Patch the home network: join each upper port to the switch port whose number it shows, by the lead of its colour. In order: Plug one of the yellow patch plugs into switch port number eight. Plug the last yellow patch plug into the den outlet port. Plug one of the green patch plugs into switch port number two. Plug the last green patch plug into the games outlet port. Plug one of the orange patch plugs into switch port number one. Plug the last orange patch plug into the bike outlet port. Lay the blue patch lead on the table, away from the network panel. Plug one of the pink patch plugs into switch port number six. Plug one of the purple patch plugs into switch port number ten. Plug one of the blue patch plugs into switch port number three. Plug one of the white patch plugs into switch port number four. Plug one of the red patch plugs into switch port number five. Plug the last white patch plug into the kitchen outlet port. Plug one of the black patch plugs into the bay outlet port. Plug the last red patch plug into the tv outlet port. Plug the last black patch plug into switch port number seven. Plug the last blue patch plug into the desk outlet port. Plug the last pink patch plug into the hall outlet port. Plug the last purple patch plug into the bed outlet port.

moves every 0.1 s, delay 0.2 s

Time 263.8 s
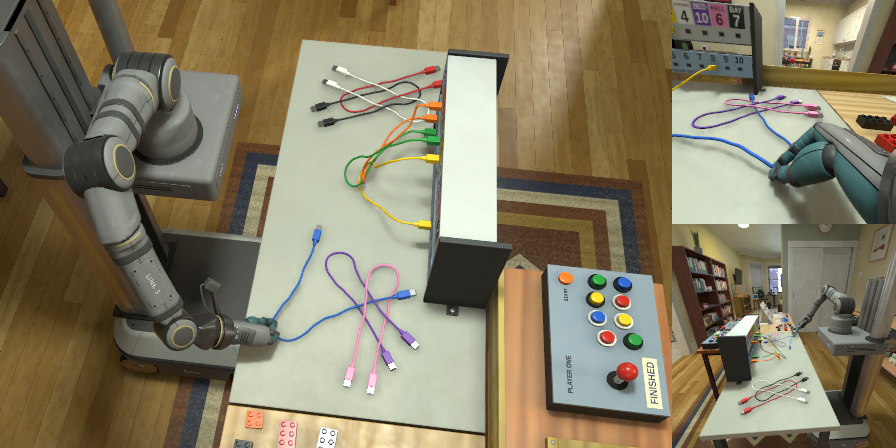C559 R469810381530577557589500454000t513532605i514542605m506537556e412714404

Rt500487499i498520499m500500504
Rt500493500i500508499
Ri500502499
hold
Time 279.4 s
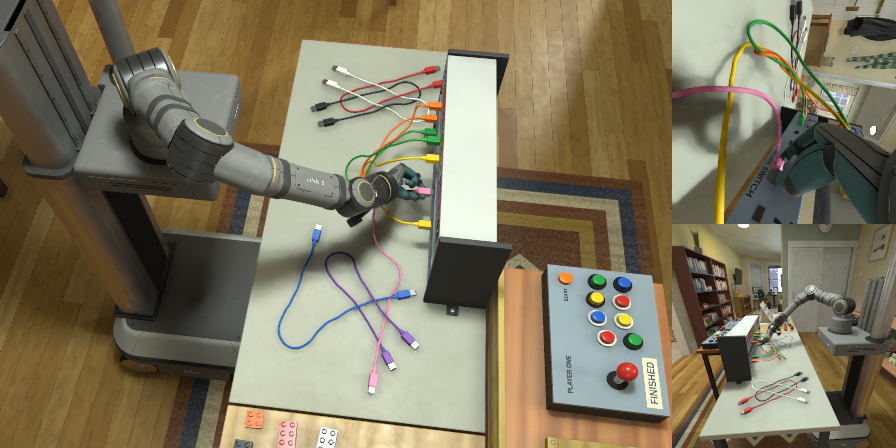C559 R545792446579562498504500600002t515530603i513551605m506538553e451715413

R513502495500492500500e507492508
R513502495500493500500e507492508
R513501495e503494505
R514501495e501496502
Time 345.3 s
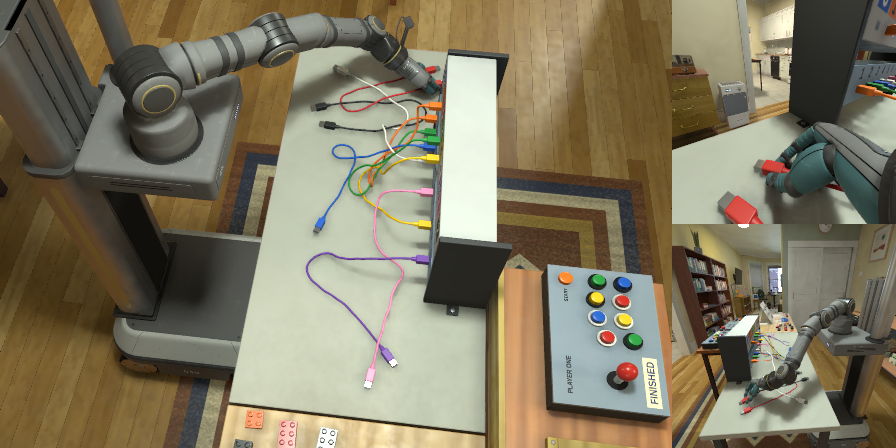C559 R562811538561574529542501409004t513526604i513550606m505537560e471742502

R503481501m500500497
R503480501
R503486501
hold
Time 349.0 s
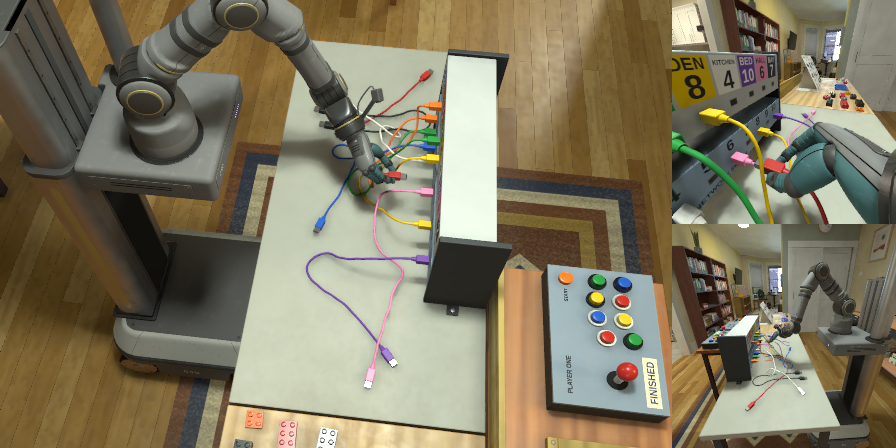C559 R533789455571570492488500401004t513527604i513550605m506538555e468692471

R522508504t500507498i501492498
R516505501t500504499i501495499
Rm500500501
Rt500505499i501494498
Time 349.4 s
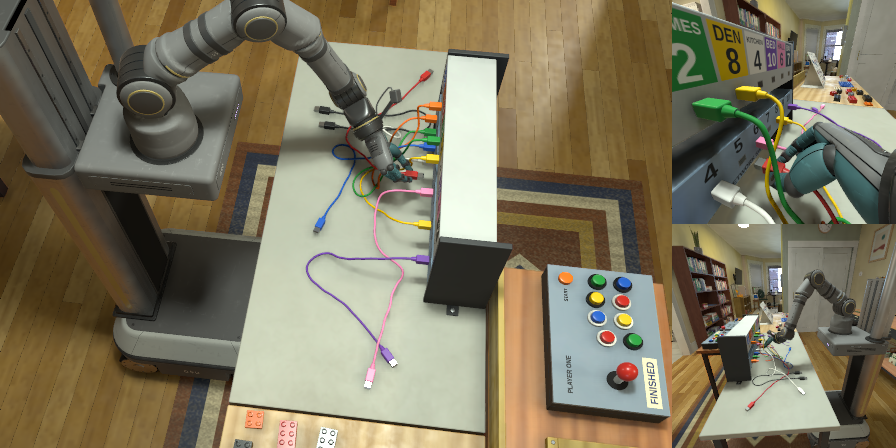C559 R540792457571570492488500401005t513527604i513550606m506538554e472697472

Rm500499502
hold
hold
R505501499
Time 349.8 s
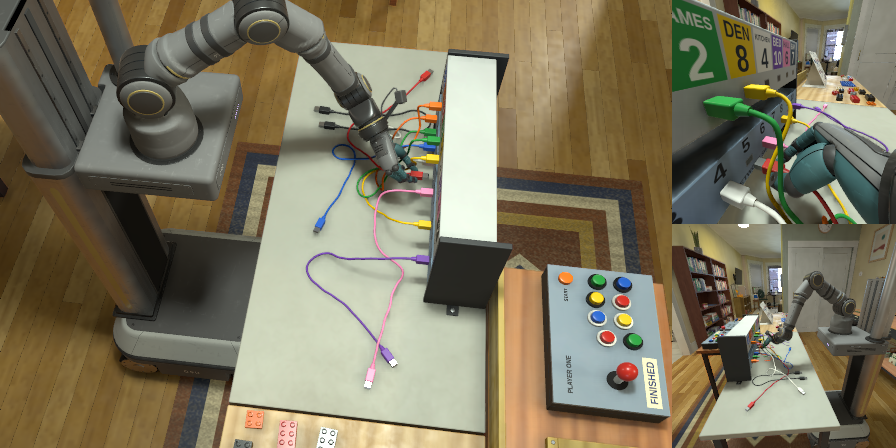C559 R541792457571570492488500401005t513526604i513550605m506537555e472698472

R508501498
R511501498
R511502498
R511502498
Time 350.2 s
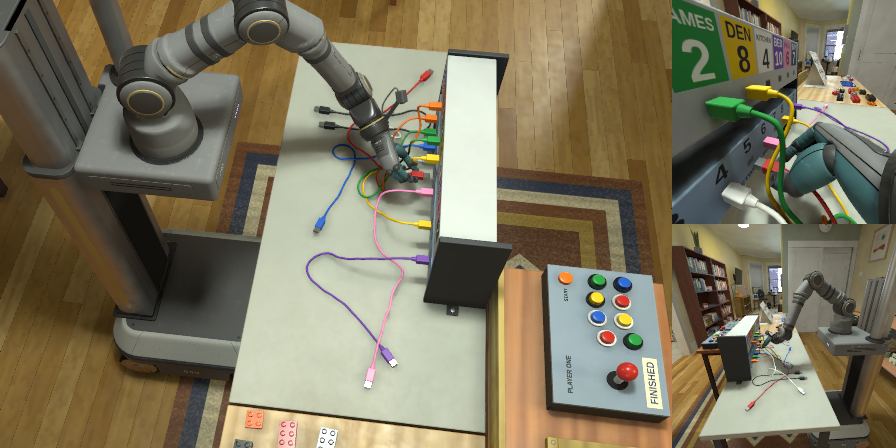C559 R542792457571570492488500401004t513526605i513550605m506537556e472698472

R510502498
R508502499
Ri501493498
Rt501507498i501492498
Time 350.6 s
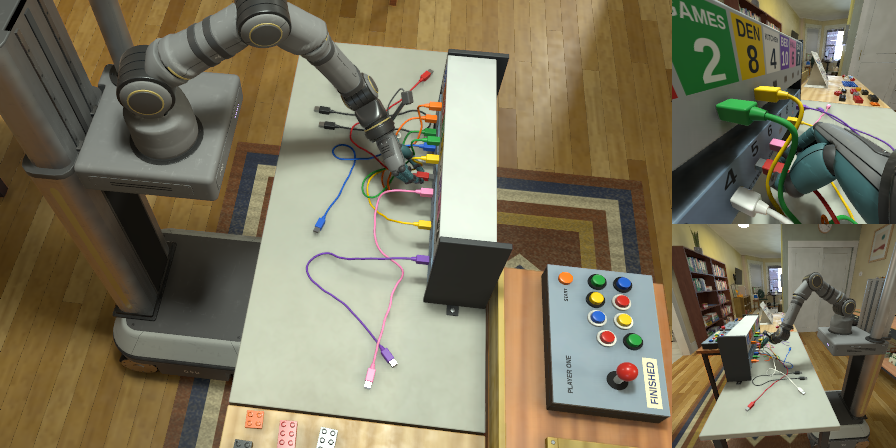C559 R545792456571570492488500401004t512526604i513550605m506537556e473699472

Rt502508498i502491498m500501499
Rt502509498i502490497m500501498
Rt502511497i502488496
R505502500500502500500t503519493i503480491
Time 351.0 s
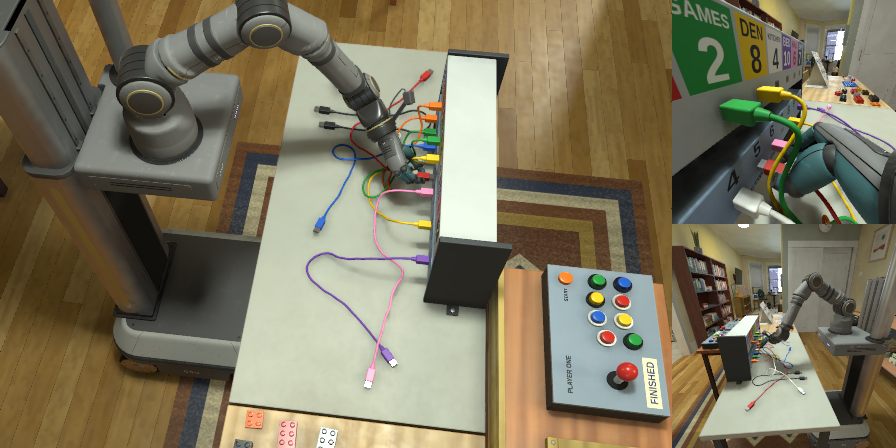C559 R545792456571570492488500401004t511527604i513550606m506537555e473700472

R506501501500505500500t505530486i506470483
R508501501500507500500t506533483i507467480
R510501502500508500500
R511502502500508500500m500500499
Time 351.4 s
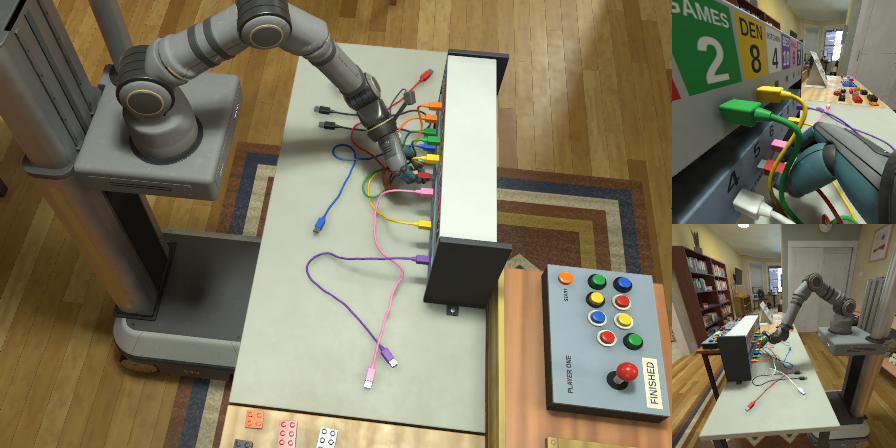C559 R546792456570570489485500401003t511528604i514549606m506538554e474701472

R511502502500508500500
R512501502500508500500t507532484
R514502502500507500500
R515502502500506500500
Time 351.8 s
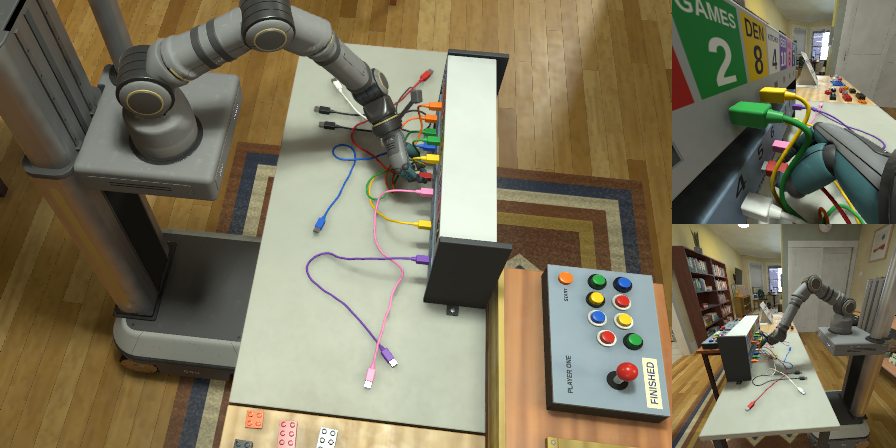C559 R547792457569570483476500403002t508529603i513550606m506538553e475703473

R515502501500505500500
R516502501
R517503501i508464479
R516503501
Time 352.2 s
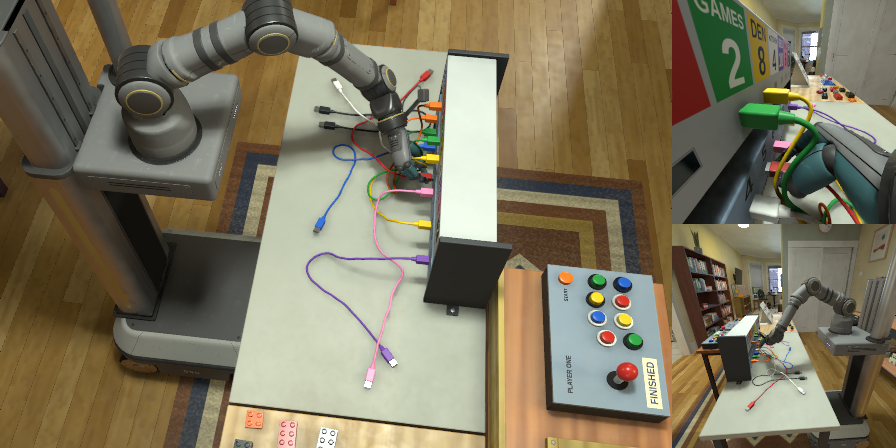C559 R548792457567571478469500405000t504532602i513551606m506538553e476706473

R514503501
hold
hold
hold
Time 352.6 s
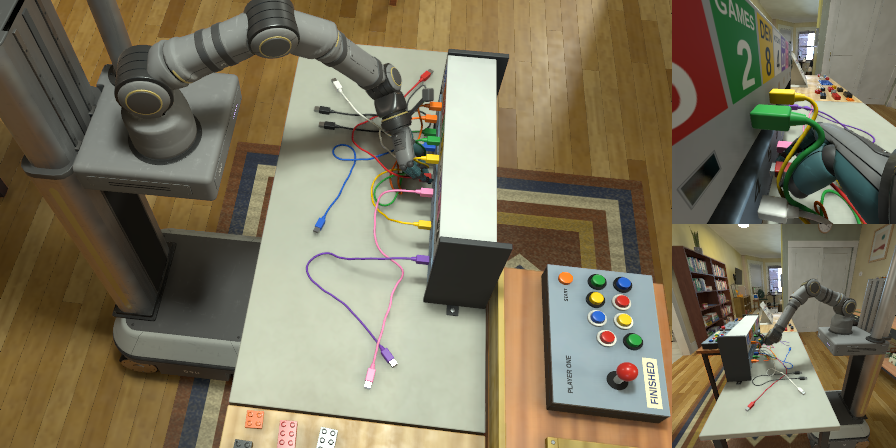C559 R550792457567571477468500405000t502534601i513552606m506538553e477707473

hold
R505503499t514524490i507466482
R499503498t513521491i506468484
R498503498t512514495i504476489m500500502
R498503499499499499500t509501500i501492496m500500504
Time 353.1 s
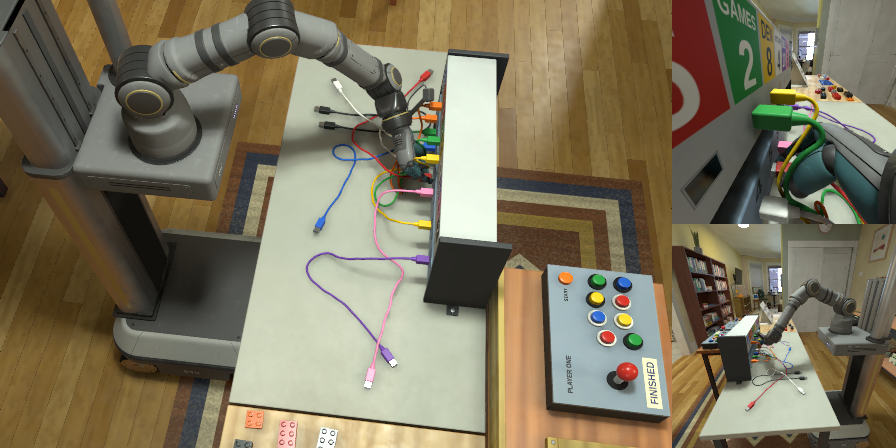C559 R549792457567571478468501405000t503533602i514551606m506538553e477706473

R496503499499496498500t508491502i499505499m500498507
R493503499499492497500t508490502i498507499m500499507
R488503499498488496500t508490502i498507500m500499504
R484504499498487495500t506492501
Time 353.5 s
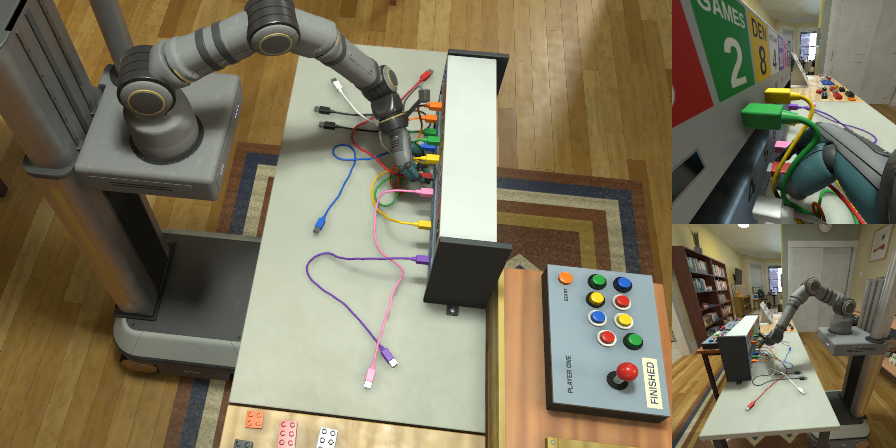C559 R548792456569569480472500404006t510526603i513554605m506536559e476704473

R484504500499488495500t505494501i500501500m500500502
R485504500500490497500t501503500i500497500
R491503500500494498500t498507500i500495500
Rt497507500i500495500
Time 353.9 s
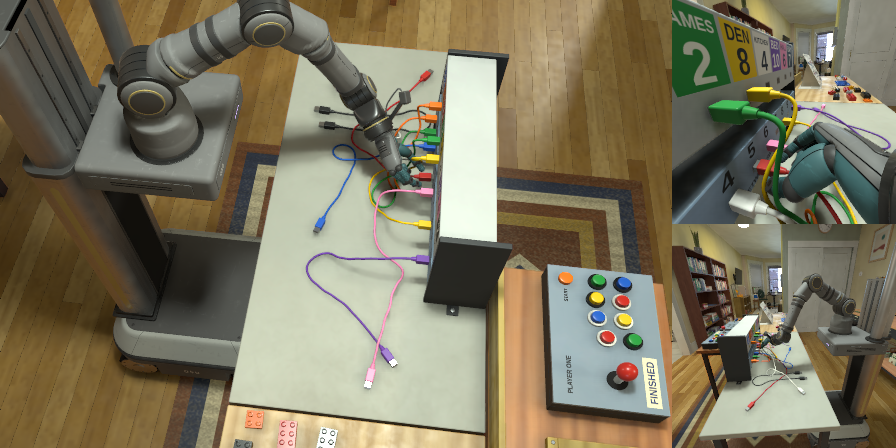C559 R543792457575565488485500401015t515519605i513557605m506536562e473700474

R501502499t498505500i500495500
R503502499t500505500i501494500
Rt500505500i501495500
R503502499t500505500i501494500
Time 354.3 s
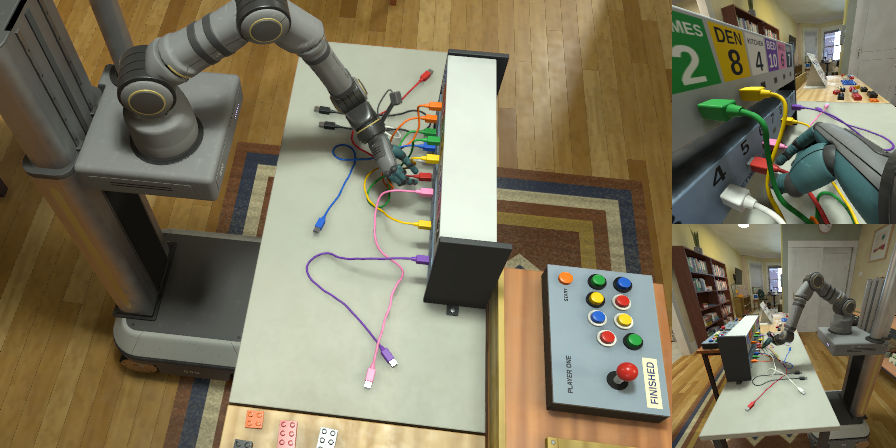C559 R541792457576564490488500401005t513527605i513551606m506536562e473699474

R504502500t500505500i501494500
R505501501t500501500i500496500
R507501502t501508497i501492497m500500499
R509501502t502515495i503485494m500500498
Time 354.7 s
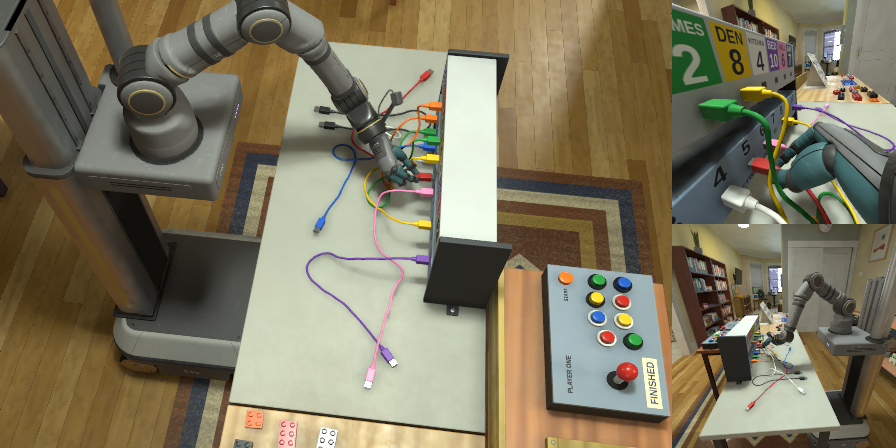C559 R542792457576564490488500401000t512530605i513548607m506536562e473699474

R511501501t503522492i504479491m500500497
R513500501
R515500502m500500497
R515501502m500500497
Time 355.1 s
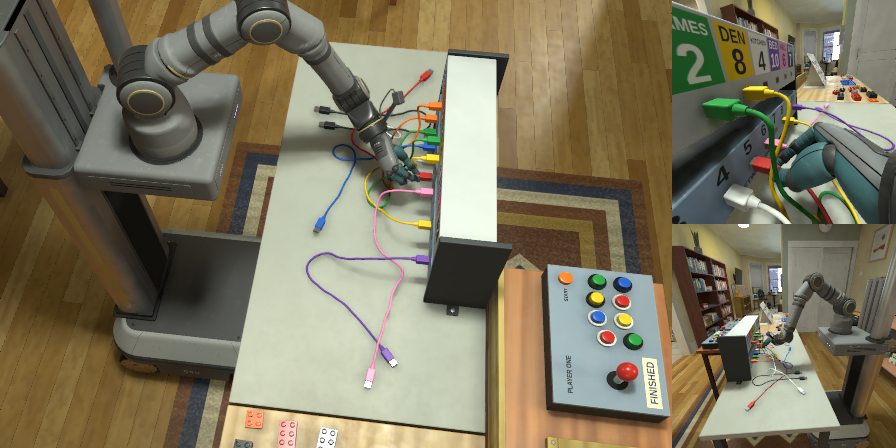C559 R543792457576565490487500401000t511533604i513548606m506536560e473700474

R512501502
R512501503m500500497
R512501500
R512502497
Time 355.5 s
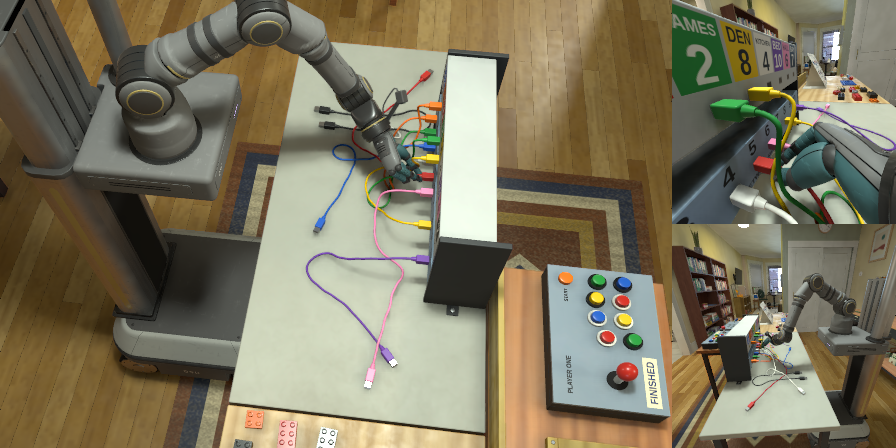C559 R544792457575565489486500401000t511533604i513548607m506536557e473701474

Rm500500498
hold
R512502497
Rm500501499
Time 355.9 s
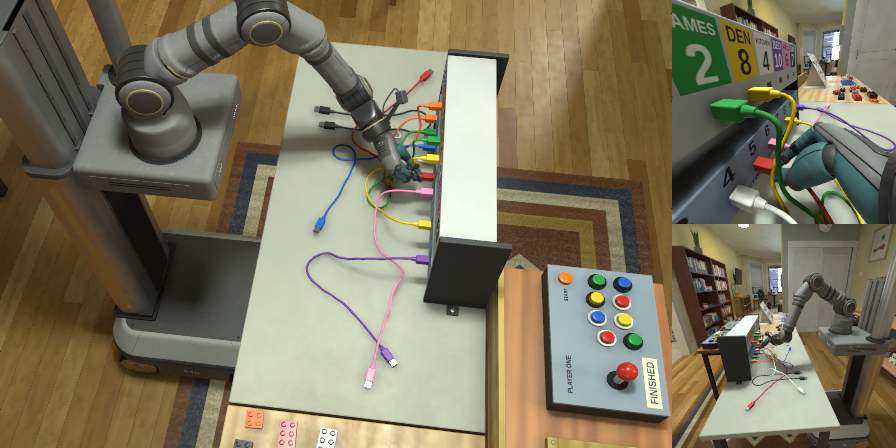C559 R544792457575565490487500401000t511532605i513547606m506536554e473701474

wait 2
R505502499t503517493i503482492
R500502499t502505498i501494497m500500503
R498502500t502492500i500508499m499499508
Rt500488499i498513499
R499500500t500487499i498514499
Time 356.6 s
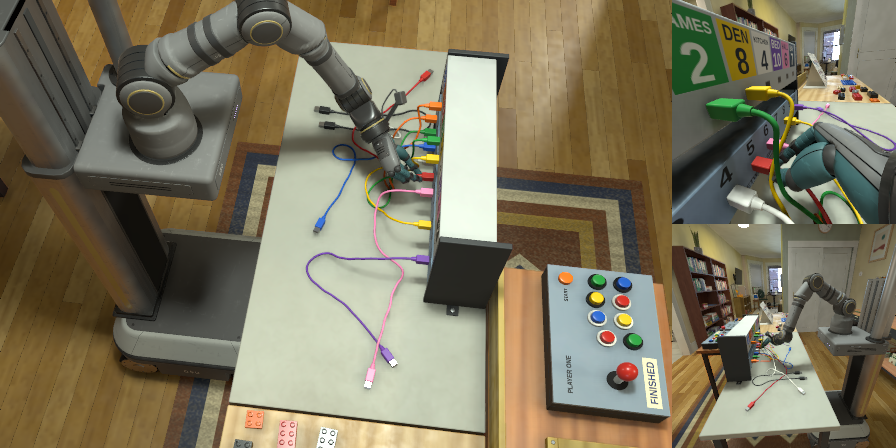C559 R543792457576565490487500401000t512530605i514548606m506537556e473700474

R499499500t500488499i499509500m500500502
R498497500t500491500i499503500m500500502
R495493500t501494500
R488485501i500499500
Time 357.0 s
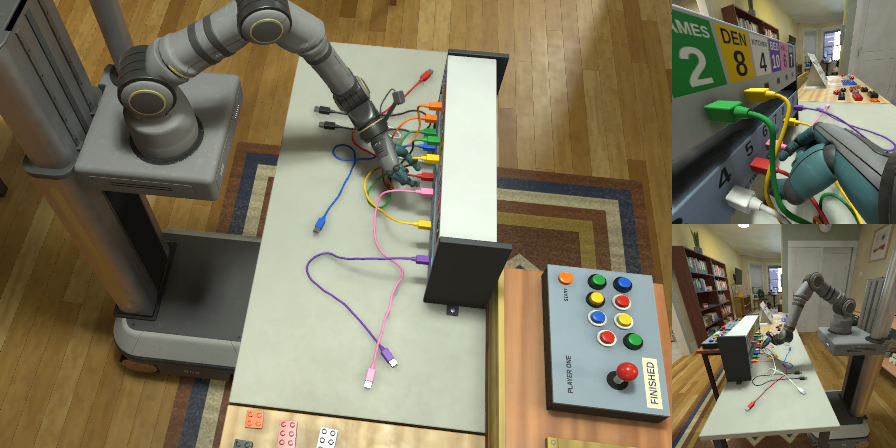C559 R542792457576564490488500401019t512517604i513561605m505536562e473699474

R480476501t501498500
R468469502500499500500t501500500
R460467505500498500500t500501500
R461471517500493500500t500503501
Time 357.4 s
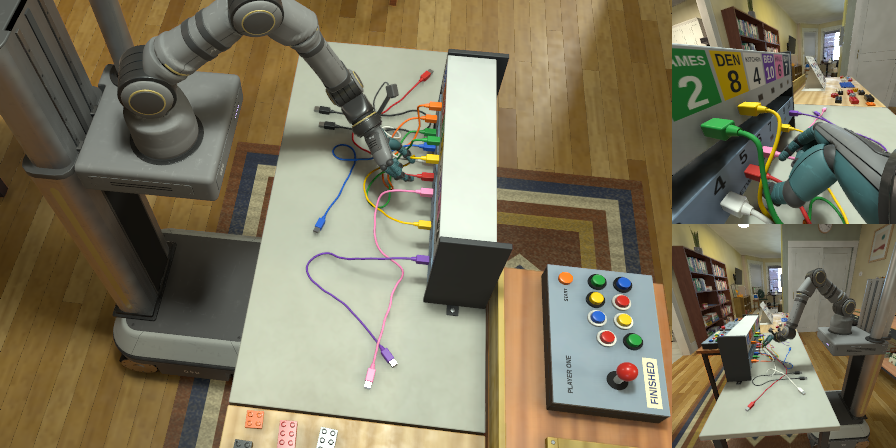C559 R536785458576564491488500401021t513514604i513560605m505536563e467692474

R468477532500488500500t500504501
R480486551500481500500
R490492565500476500500
R496497574500473500500
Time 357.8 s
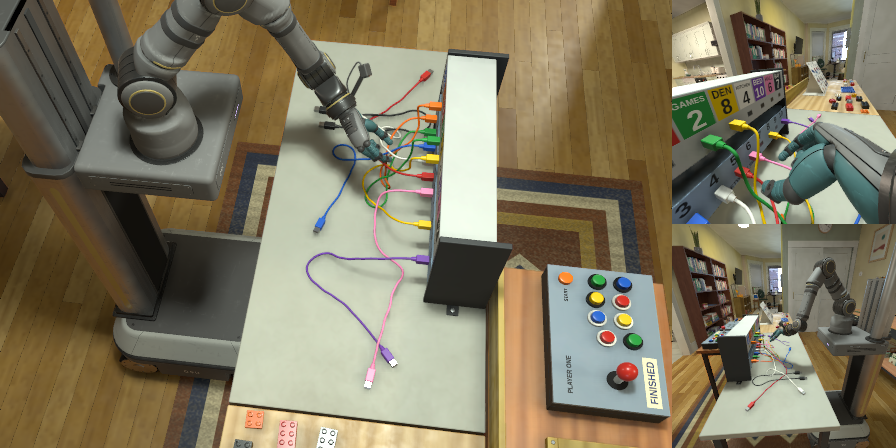C559 R525776466577564499499500400018t513518605i513560605m505536563e457682475

R498498577500472500500
R499499576501472500500
R499500573501471500500
R498503563501470500500
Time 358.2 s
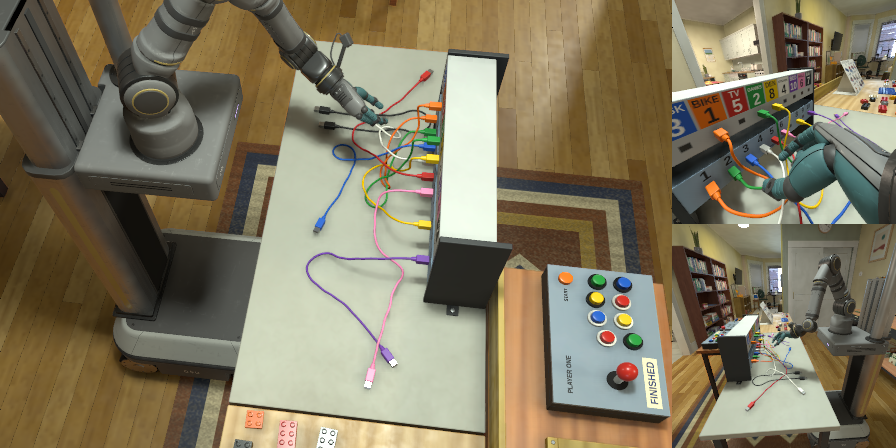C559 R524775491574564522529499404017t513519605i513560605m505536563e454681479

R496507551501469500500
R493511536501468499500
R491515525501467499500
R489517517501466500500
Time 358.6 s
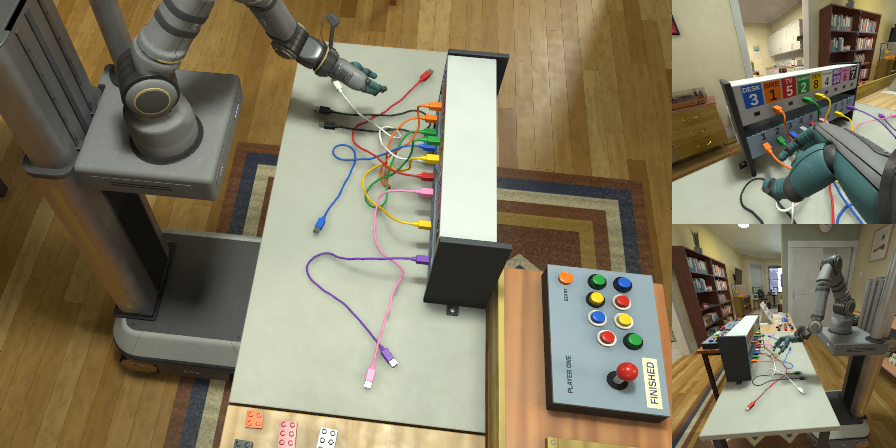C559 R523776510563563545558500419017t513519605i513560605m505536563e454681481

R489518514501466500500
R489519514501465500500
R489519514501465500500
R489518515501465500500
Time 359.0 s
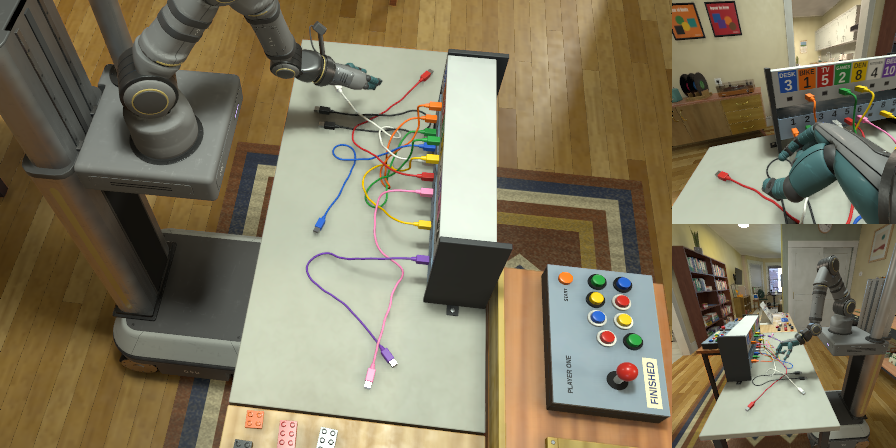C559 R518781516543563565584499446017t513519605i513560605m505536563e458683477

R489518515501465500500
R489518515501465501500
R489519516501464501500
R490519516501464500500
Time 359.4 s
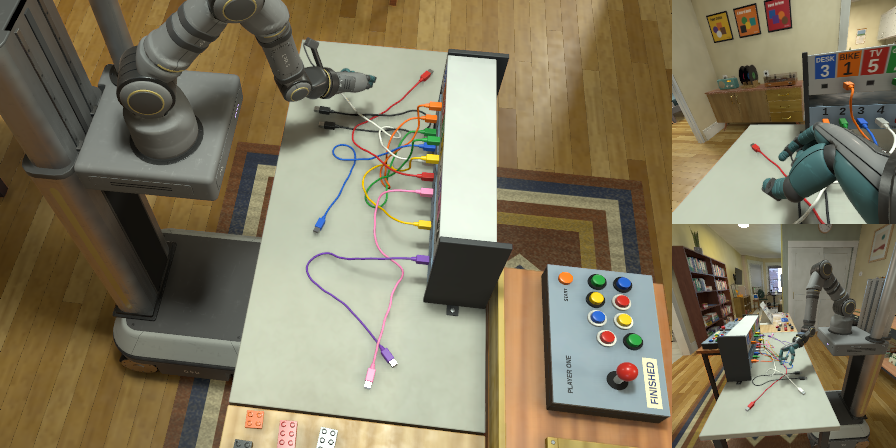C559 R514786522515562577598500481017t513519605i513560605m505536563e464687471

R490519515501464500500
R491519515501466500500
R492519513501469500500
R493521511501475500500
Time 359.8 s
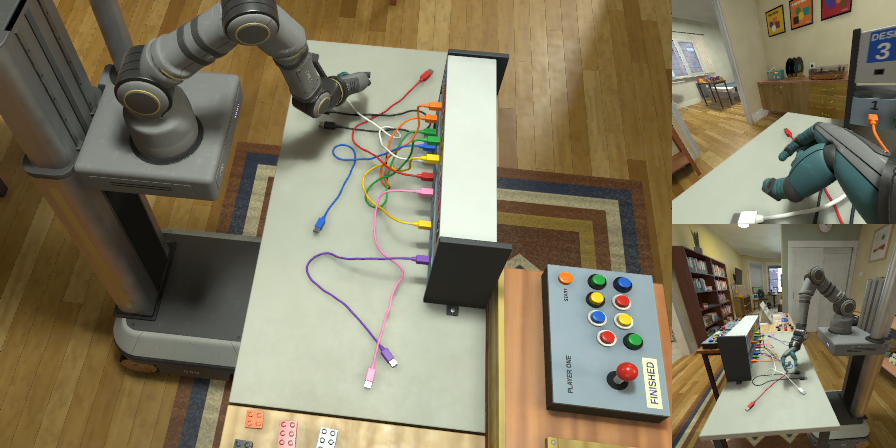C559 R509792527485561577598500519017t513519605i513560605m505536563e470695465

R495522507501482500500
R498520504500489501500
R500516501
R501510500500498500500
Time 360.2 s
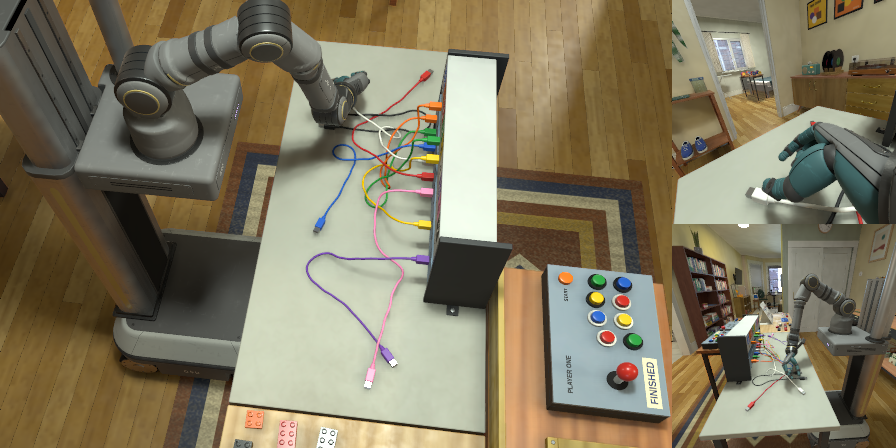C559 R506799530466561572591500542017t513519605i513560605m505536563e475702465

hold
hold
hold
hold
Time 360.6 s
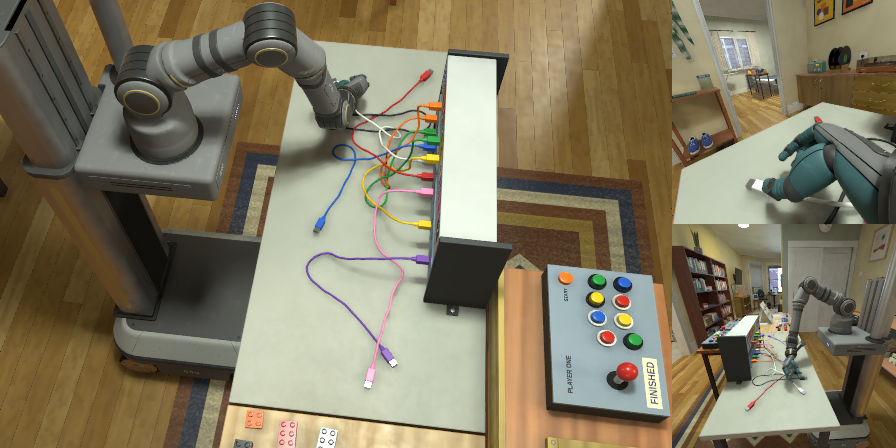C559 R506800530466561572590500543017t513519605i513560605m505536563e476704465

R499509504498500499500t499501500i500498500
R496516509495500498500t500505499i501496500m500501499
R494525514493501497500t500503500i500499500m500501500
R493528514493501496500i500499500
R495526511t500506499i500495499m500500499
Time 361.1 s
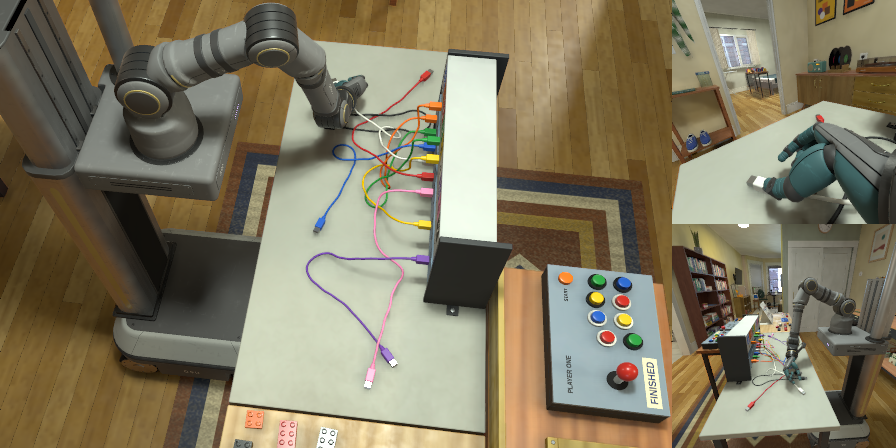C559 R505804533467564569590500543013t513521604i513558605m505537562e477706467

R497520508t500501500i500499500m500499500
R499513504t500505499i500495499m500500499
R501507502499500500500t499498500i499501500m500500501
hold
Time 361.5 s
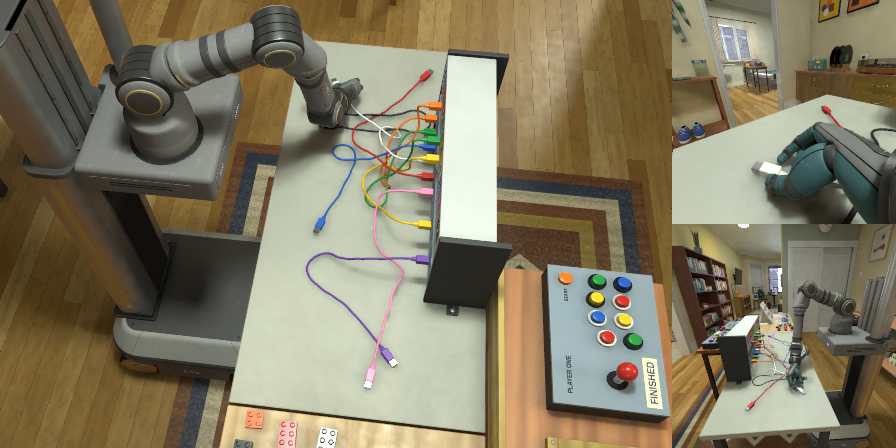C559 R503811536469568567591500542009t513524604i513556605m505536562e478710470

Rt500500501i500500501
Rt500503501i500497501
hold
Rt499505500i500494500
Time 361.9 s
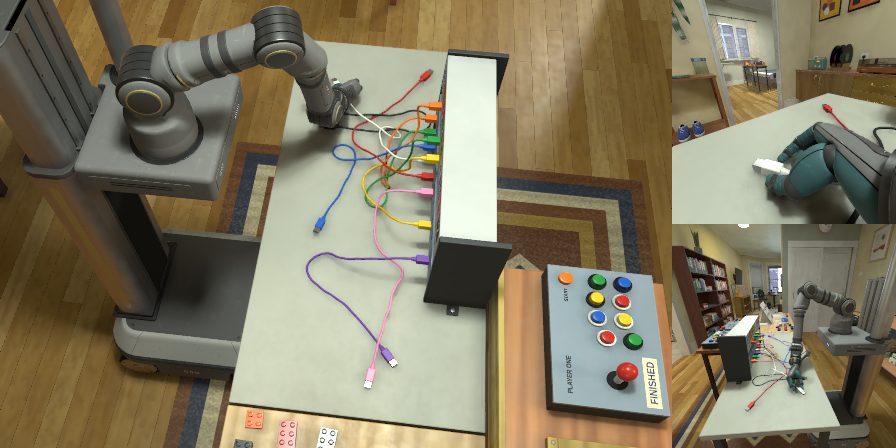C559 R503811536469568566591500542009t513525605i513556606m505536562e478710470

Rt499506500i500493500
Rt499506500i501493500
Rt500505498i501495498
Rt500509496i501491496m500500498
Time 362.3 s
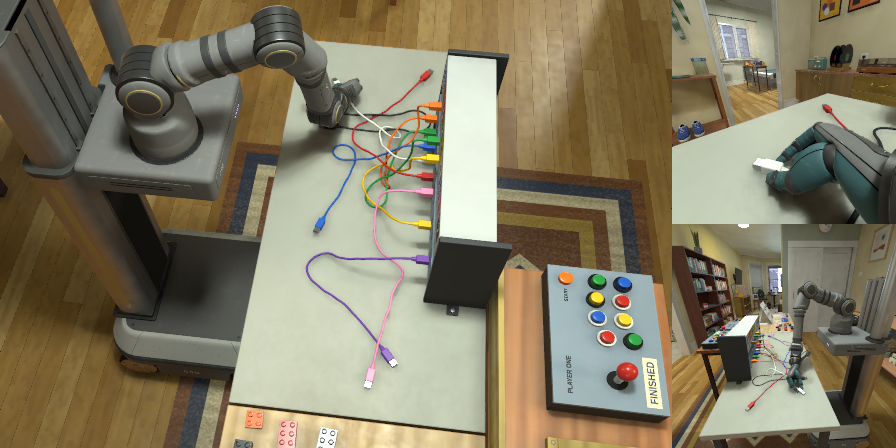C559 R503811536469568566591500542004t513528606i513552607m505536562e478710470

Rt501513495i502488495m500500497
Rt500511496i501490496
R502500499t500507498i501494498m500500497
R502494499t500506499i501495499m500500497
R502486499
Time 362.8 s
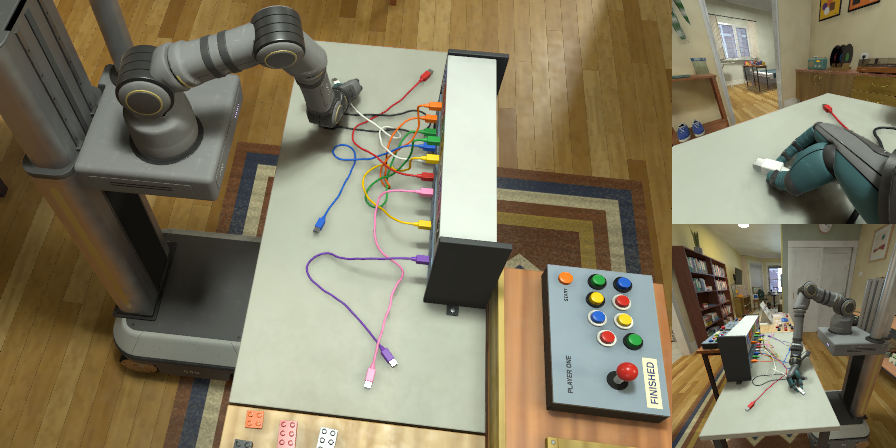C559 R503811536469568566591500542003t514528605i513551605m505537560e478710470

R502481500t500506498m500500497
R502480500
R501486500
hold
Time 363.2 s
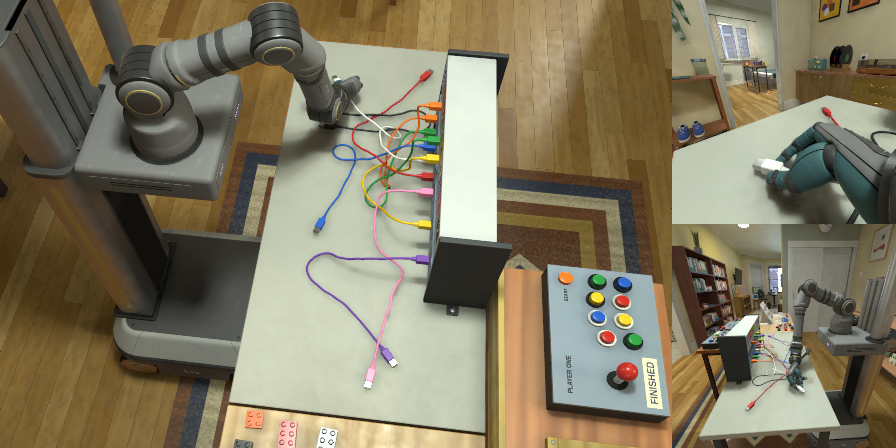C559 R503807536469569566591500542004t513528605i513552606m505537557e476706469

hold
R502500499
hold
hold
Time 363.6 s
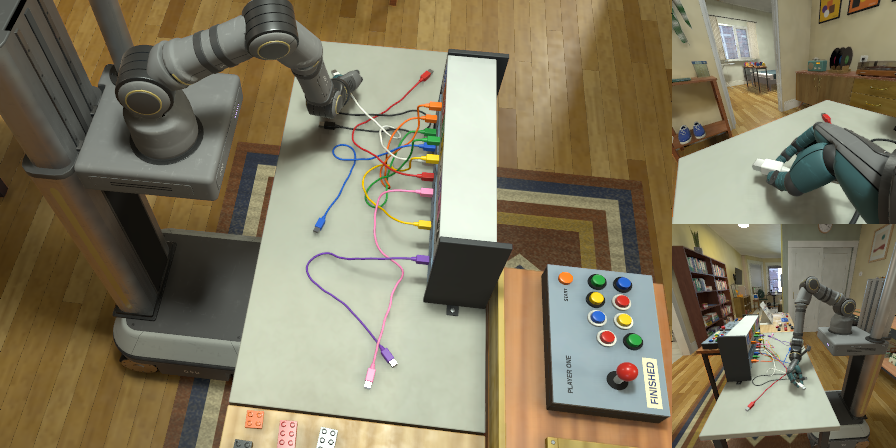C559 R503804536469568566591500542004t513528604i513552606m505537556e476704469

hold
hold
R502500499
hold
hold
R502501500
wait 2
R503500498500504500500
R505499495500509500500
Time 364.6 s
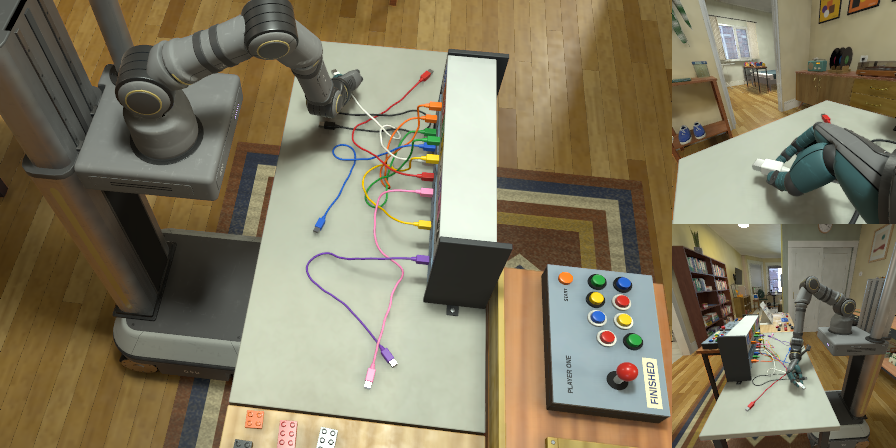C559 R503804536469568566591500542004t513528604i513552606m505537556e476704469

R507496492500517500500
R509494489500523500500
R511493487500529500500
R512492485499533500500
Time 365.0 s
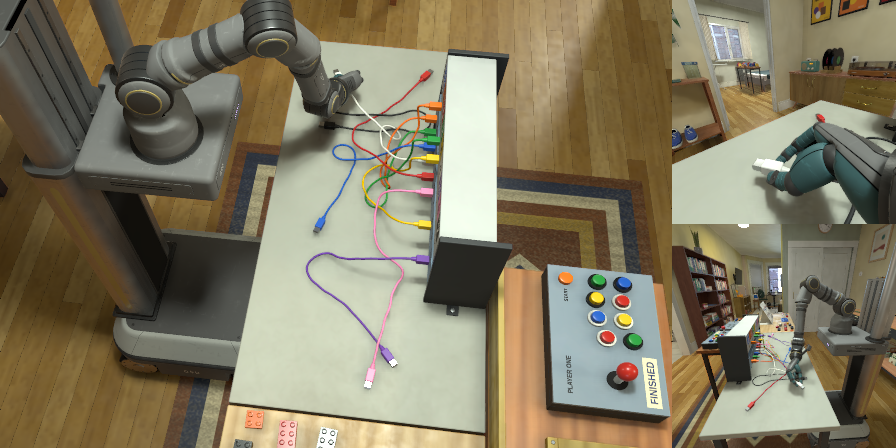C559 R504803535477568569595500531004t513528604i513552606m505537556e474701470

R513492484499535500500t501506499
R513492484499536500500i501493498
R513492485499536500500t502508498i501492497
R512492485499536500500t502509497i501491497m500501498e482484529
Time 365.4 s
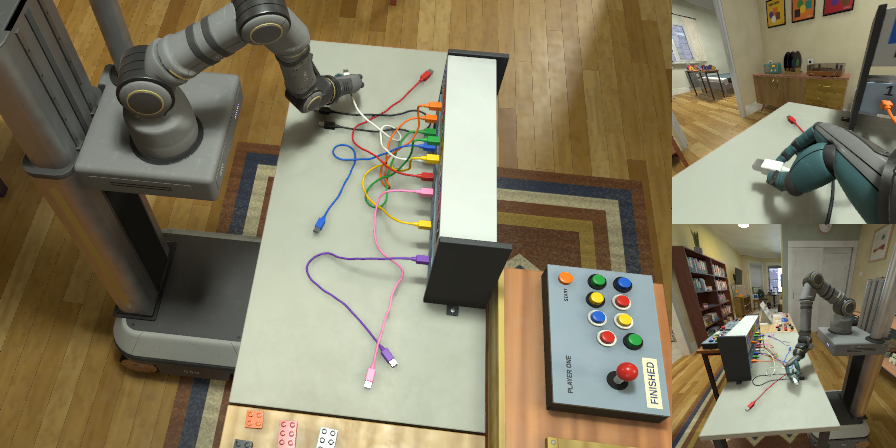C559 R508800531502569573600500497004t513528605i513552606m505537556e471696475

R512492486498536500500t502511497i501490497e481486528
R512492486499536501500t501512496i501489496e482488526
R511491484499536501500i502489496m500500499
R509489481499535501500m500500499
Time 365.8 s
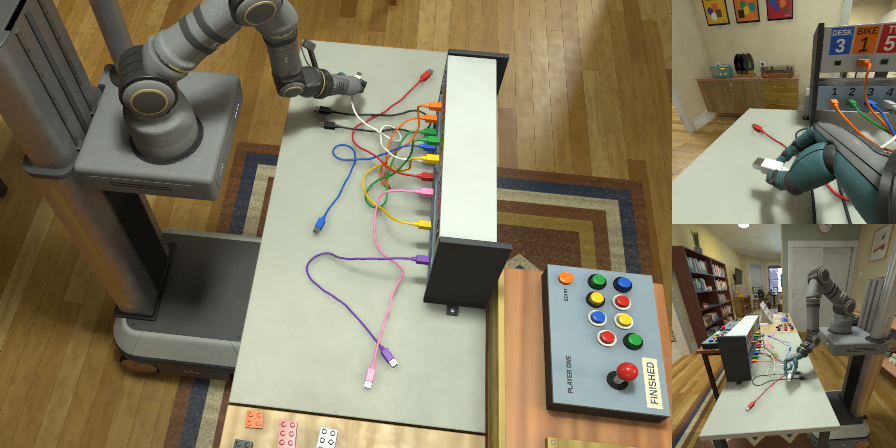C559 R514796525533570564589500454003t514528605i513551606m505538554e467693482

R503485472499535501500
R497482462499534501500
R491479452500534501500
R488477447500533501500
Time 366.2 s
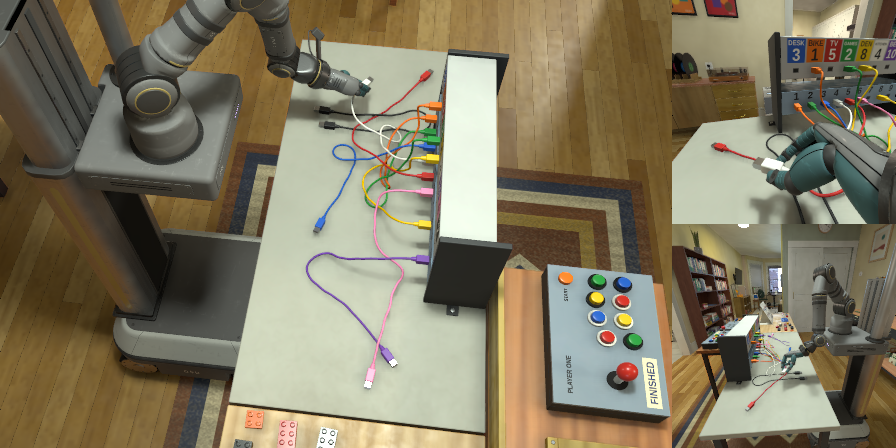C559 R516793519551571549569500428003t514529604i513551605m505538553e462690486

R487475443500532501500
R487474442499532501500
R487474441499533501500
R487474441500533501500
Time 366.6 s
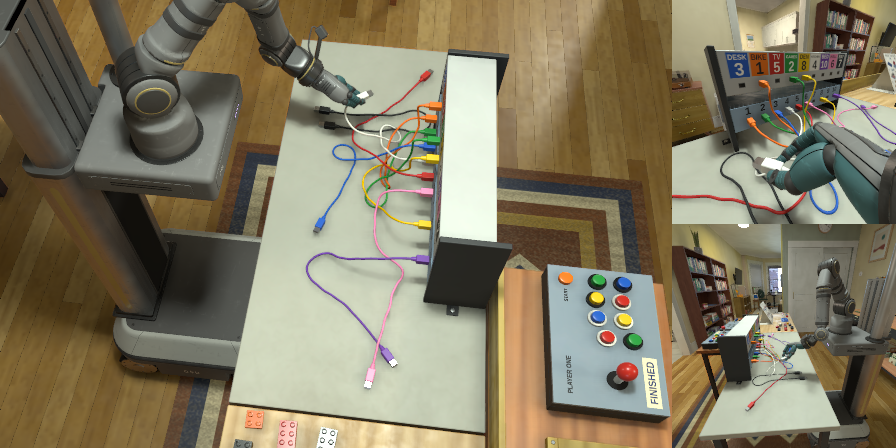C559 R512785501564571528540500408003t514529604i513551605m505538553e456682482

R487475441500533501500
R487475442500532500500
R487475442500532501500
R488475442500532501500
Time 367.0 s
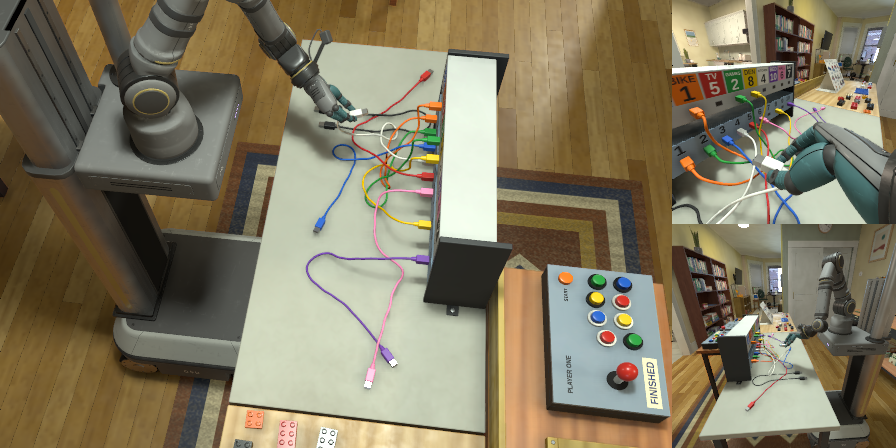C559 R508776482569572504505500400003t514529604i513551605m505538553e449676477

R490475443500531501500
R494478446500528501500
R506484452500520501500t500507498i501492498
R520492459500510500500t500505499i501494499
